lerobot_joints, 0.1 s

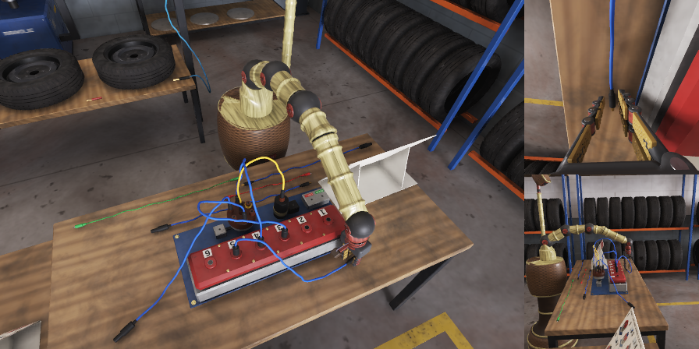R joints 5 63 13 40 12 66 -105, 846 -19 40, -1 19 -98, -100 -8 0, 28. Torso joints 222. Base. Camera 1128 -549 1059, -58 31 -75, 46 89 1
{"j1.pos": 5.1, "j2.pos": 62.8, "j3.pos": 13.2, "j4.pos": 40.3, "j5.pos": 12.0, "j6.pos": 65.6, "j7.pos": -105.0, "grip.pos": 21, "t1.pos": 222.4, "forward.pos": 0.0, "left.pos": 0.0, "turn_left.pos": 0.0}

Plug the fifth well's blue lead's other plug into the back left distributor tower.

{"j1.pos": 5.3, "j2.pos": 62.7, "j3.pos": 13.6, "j4.pos": 40.5, "j5.pos": 12.1, "j6.pos": 64.8, "j7.pos": -105.9, "grip.pos": 21, "t1.pos": 222.5, "forward.pos": 0.0, "left.pos": 0.2, "turn_left.pos": 0.0}
